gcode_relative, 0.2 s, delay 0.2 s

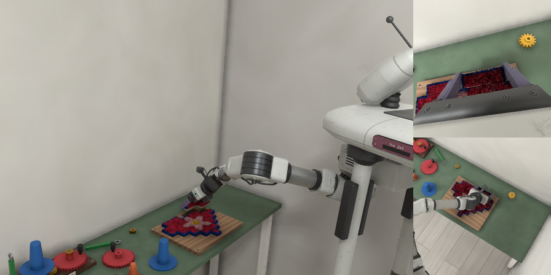R 795 315 64, 62 27 -74, 40 -92 0, 90. Base. Camera -539 1036 814, 83 -48 -29, -49 -87 6

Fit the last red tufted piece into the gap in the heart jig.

G91 G1 X-0.1 Y0.2 Z-1.8 A0.0 B0.0 C0.0 S85.4
